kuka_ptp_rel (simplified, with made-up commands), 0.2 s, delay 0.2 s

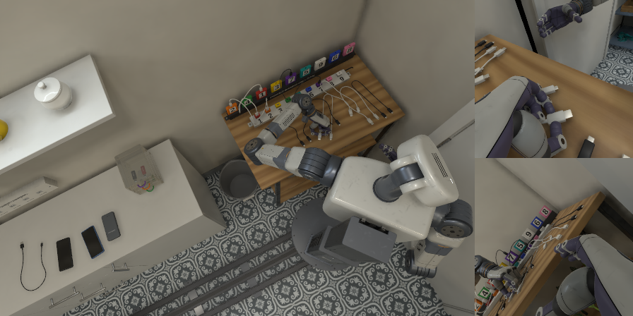R joints -25 12 -10 104 112 -45 -20, 346 -30 842, -3 100 2, 100 3 1, 96, tips 15 -12 123, 21 106 124, 4 106 125, -13 107 122, -28 104 102. L joints 4 48 -15 101 92 -85 -46, 354 260 815, -41 -14 -90, -33 94 0, 4, tips 19 -33 105, 18 -60 106, 6 -44 72, -10 -40 64, -21 -39 57. Torso joints 722. Base. Camera -270 212 2256, 23 25 -94, 42 -90 -13

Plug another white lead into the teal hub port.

R: PTP_REL {A1 -0.11, A2 0.00, A3 0.09, A4 0.04, A5 0.11, A6 -0.11, A7 -0.12}
L: PTP_REL {A1 -0.28, A2 1.46, A3 1.36, A4 2.96, A5 0.85, A6 -0.20, A7 2.68}
L: GRIP(0.0)
L: SET_middle({middle_x 0.0, middle_y 0.0, middle_z -1.6})
L: SET_ring({ring_x 0.0, ring_y 0.0, ring_z -1.4})
